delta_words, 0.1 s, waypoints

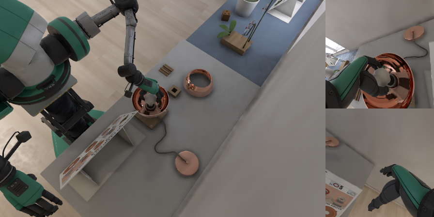R -319 724 67, 1 100 0, 78 -1 -63, 96, tips 15 -12 123, 21 106 124, 4 106 125, -13 107 122, -28 104 102. L -2 926 524, 0 100 0, -100 0 8, 60, tips 17 -9 125, 23 -84 125, 6 -83 125, -10 -43 56, -22 -42 51. Base. Camera 1100, 6 89 45, 100 -6 0

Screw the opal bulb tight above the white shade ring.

R down 1 tipaway 0t500500500 L up 1 away 1 open 8t498504500i500497500m501496500r500502509l501503506 B500499500
